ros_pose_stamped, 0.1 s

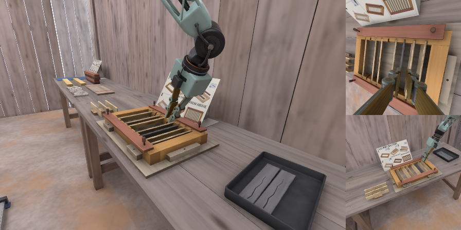R 947 -25 133, 0 51 -86, 0 -86 -51, 14. Camera 526 -575 388, 58 74 -34, 79 -61 3
pose: {position: {x: 0.9473, y: -0.0252, z: 0.1333}, orientation: {x: -0.965, y: -0.002, z: -0.002, w: 0.264}}
gripper: {position: 0.0140}

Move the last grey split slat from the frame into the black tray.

pose: {position: {x: 0.9404, y: 0.0018, z: 0.0998}, orientation: {x: -0.954, y: 0.001, z: -0.001, w: 0.299}}
